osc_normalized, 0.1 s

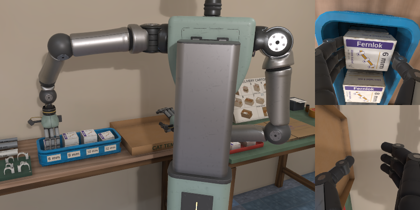R 305 233 968, 57 82 0, 0 0 100, 49, tips 0 -34 145, 23 33 147, 0 33 146, -23 33 147. L 58 725 883, -1 2 -100, 79 62 0, 80, tips 0 51 145, 23 -46 147, 0 -46 147, -23 -47 147. Base. Camera -1098 -35 1488, 93 19 -30, 21 -98 2

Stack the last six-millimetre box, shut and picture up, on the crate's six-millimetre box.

[0.000, 0.000, 0.000, 0.000, 0.000, 0.000, 0.22, 0.000, 0.000, 0.000, 0.000, 0.000, 0.000, 0.000, 0.000, 0.000, 0.000, 0.000, 0.000, 0.000, 0.006, -0.020, 0.000, 0.000, 0.000, -0.27, 0.000, 0.019, 0.000, 0.000, -0.013, 0.000, 0.000, -0.013, 0.000, 0.000, -0.013, 0.000, 0.000, 0.000, 0.000]
